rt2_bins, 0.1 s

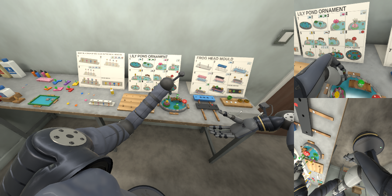R 557 -62 129, -21 98 -4, -9 -6 -99, 96, tips 15 -12 123, 21 106 124, 4 106 125, -13 107 122, -28 104 102. L 678 244 88, 42 -27 -87, -52 -85 1, 0, tips 15 -35 124, 16 -55 126, 7 -45 64, -10 -41 58, -21 -41 52. Base. Head 35 42. Camera 119 48 547, 61 43 -67, 57 -82 0

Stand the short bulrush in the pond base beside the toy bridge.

0 128 128 128 128 128 128 0 128 128 128 128 128 128 128 128 128 128 128 128 128 128 128 128 128 125 128 128 128 255 128 128 128 128 128 128 128 128 128 128 128 128 128 128 128 128 128 128 128 128
